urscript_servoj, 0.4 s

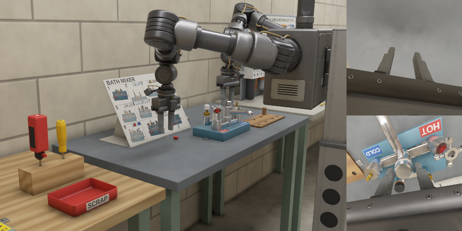R joints 114 10 -111 126 -63 10 -143, 390 -84 971, 0 0 -100, 22 98 0, 44. L joints 109 44 -121 118 -68 4 -32, 462 310 923, 1 -1 -100, -23 -97 0, 39. Torso joints 727. Base. Camera -346 1535 1304, 52 -82 -22, -84 -54 1
servoj([1.9886, 0.1751, -1.9315, 2.2066, -1.1047, 0.1712, -2.4939]) # right
rq_move(152) # right
servoj([1.9095, 0.7643, -2.1154, 2.0661, -1.1809, 0.0643, -0.5513]) # left
rq_move(164) # left
set_torso([0.727])
set_base([0.000, 0.000, 0.0000])

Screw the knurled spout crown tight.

servoj([1.9907, 0.1759, -1.9303, 2.2090, -1.1039, 0.1733, -2.6201]) # right
servoj([1.9102, 0.7648, -2.1152, 2.0669, -1.1813, 0.0645, -0.5509]) # left
set_base([0.000, 0.000, 0.0002])
